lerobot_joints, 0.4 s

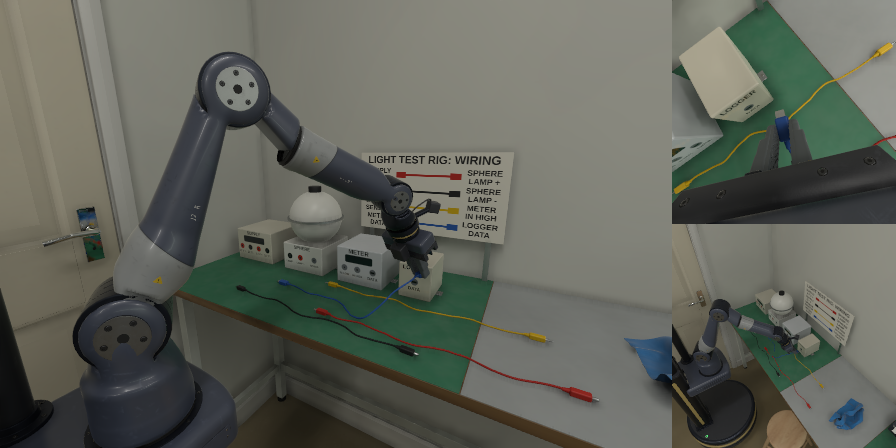R joints 32 34 82 12 35 -21, 561 -286 120, 48 -17 -86, -33 -94 0, 16. Torso joints 433. Base. Camera -133 -486 412, 82 51 -24, 53 -85 -2
{"j1.pos": 32.3, "j2.pos": 33.8, "j3.pos": 82.2, "j4.pos": 11.7, "j5.pos": 34.9, "j6.pos": -20.6, "grip.pos": 14, "t1.pos": 433.1, "forward.pos": 0.0, "left.pos": 0.0, "turn_left.pos": 0.0}

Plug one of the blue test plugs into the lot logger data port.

{"j1.pos": 31.6, "j2.pos": 36.6, "j3.pos": 78.1, "j4.pos": 22.3, "j5.pos": 40.4, "j6.pos": -42.8, "grip.pos": 0, "t1.pos": 433.0, "forward.pos": 0.0, "left.pos": 0.1, "turn_left.pos": 0.0}
